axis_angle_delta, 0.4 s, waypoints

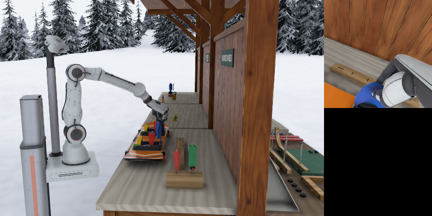R 636 116 239, 13 32 -94, 93 -36 0, 0, tips 20 56 176, 24 77 179, 9 64 89, -15 60 79, -31 60 73. Base. Camera 45 -1780 677, 30 94 -17, 95 -30 0

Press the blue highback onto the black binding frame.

position: -0.3 -0.3 -0.3; rotation: -0.51 0.84 0.16 0.7; thumb: 0.8 3.9 -1.9; index: 0.8 -4.2 -2.3; middle: 0.0 0.0 0.0; ring: 0.0 0.0 0.0; little: 0.1 -0.1 0.1
base: 0.0 0.0 0.0
